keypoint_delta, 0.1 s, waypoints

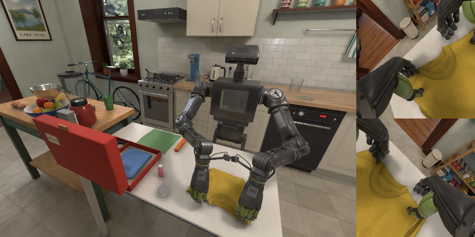R 122 635 495, 9 98 17, -24 19 -95, 47, tips 15 16 124, 21 78 125, 4 78 125, -13 78 122, -28 80 109. L 278 637 433, 8 98 18, 56 -19 80, 46, tips 15 -16 124, 21 -77 125, 4 -77 125, -12 -78 122, -28 -80 109. Base. Camera 1469, 0 45 89, 100 -1 0

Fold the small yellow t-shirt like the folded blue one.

R501509500501500504498502496t500500500i500501501m500500500r500500499l501500500 L499509500503500505498502498t500500500r500500500l500500500 B500500500
